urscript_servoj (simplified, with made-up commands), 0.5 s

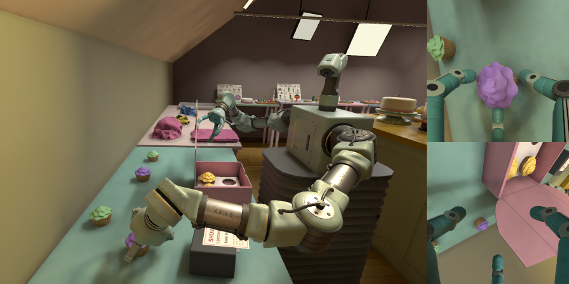R joints 50 61 -21 126 -114 92 145, 462 -219 191, 44 63 -64, 25 60 76, 100, tips 0 -58 146, 50 29 147, -50 29 147. L joints 73 46 -63 63 121 -82 40, 671 310 46, 36 -49 -79, -93 -19 -31, 69, tips 0 43 147, 37 -21 146, -37 -22 147. Torso joints 247. Base. Camera 546 815 480, -10 -95 -30, -99 9 4
right: servoj([0.8791, 1.0623, -0.3638, 2.1961, -1.9825, 1.6025, 2.5223])
right: rq_move(76)
right: set_thumb([0.000, -0.058, 0.146])
right: set_index([0.050, 0.029, 0.147])
right: set_middle([-0.050, 0.029, 0.147])
left: servoj([1.2765, 0.8038, -1.0939, 1.1015, 2.1153, -1.4257, 0.6923])
left: rq_move(130)
left: set_thumb([0.000, 0.043, 0.147])
left: set_index([0.037, -0.021, 0.146])
left: set_middle([-0.037, -0.022, 0.147])
set_torso([0.247])
set_base([0.000, 0.000, 0.0000])

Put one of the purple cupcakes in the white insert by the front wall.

right: rq_move(75)
right: set_index([0.051, 0.029, 0.147])
right: set_middle([-0.051, 0.029, 0.147])
left: rq_move(191)
left: set_thumb([0.000, 0.024, 0.147])
left: set_index([0.023, -0.013, 0.147])
left: set_middle([-0.023, -0.013, 0.147])
